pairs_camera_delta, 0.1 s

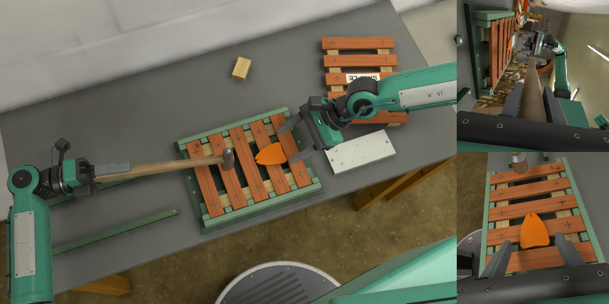R 144 -19 1038, -67 46 58, -33 -89 32, 68. L -222 40 951, 99 -14 6, 1 -35 -93, 32. Base. Camera 1060, 0 -34 -94

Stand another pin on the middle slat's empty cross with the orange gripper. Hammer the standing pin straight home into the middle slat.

R: position x=+11 y=+0 z=+10 rotation rx=+0.1 ry=+0.1 rz=-0.2 | L: position x=+0 y=-5 z=-12 rotation rx=+0.3 ry=+1.4 rz=-0.5 grip=-32 | base forward=+0 left=+0 turn_left=+0.0
